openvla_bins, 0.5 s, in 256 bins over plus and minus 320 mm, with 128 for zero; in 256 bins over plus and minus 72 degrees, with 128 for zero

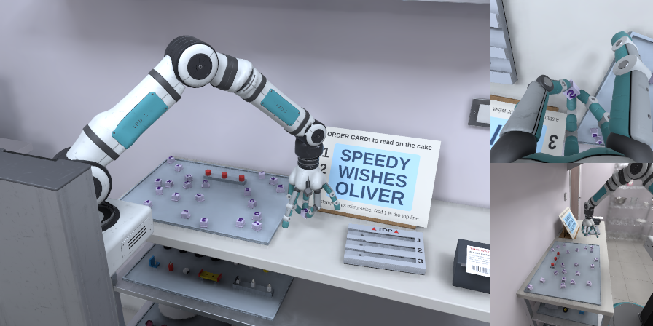R 178 139 1485, 1 89 45, -51 -38 77, 18, tips 0 -17 146, 92 -30 144, 10 15 147, -10 14 146, -92 -30 144. Base. Camera 860, -2 -89 -45

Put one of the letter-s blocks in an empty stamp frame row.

160 134 118 129 181 155 6 128 128 128 128 128 128 128 128 128 128 128 128 128 128 128 128 128 128
